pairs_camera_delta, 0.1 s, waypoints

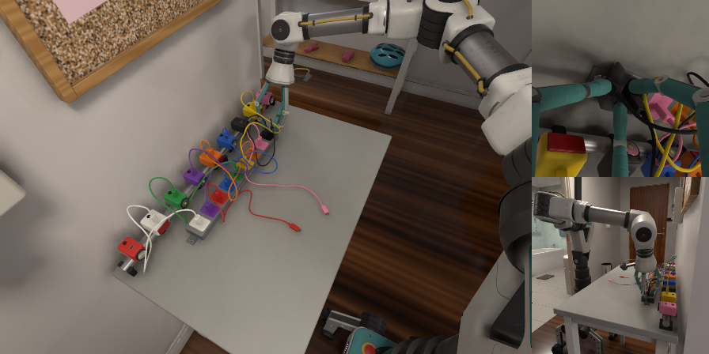R 18 -161 940, -15 84 52, -47 41 -79, 21, tips 0 -17 199, 15 9 200, -14 8 199. Base. Camera 681, -4 -62 -79

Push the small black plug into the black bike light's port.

position x=-2 y=+7 z=+5 rotation rx=-5.3 ry=-2.3 rz=+1.9 grip=-16 thumb thumb_x=+0 thumb_y=+11 thumb_z=-3 index index_x=+0 index_y=-1 index_z=-1 middle middle_x=+0 middle_y=+0 middle_z=+0 | base forward=+0 left=+0 turn_left=+0.0
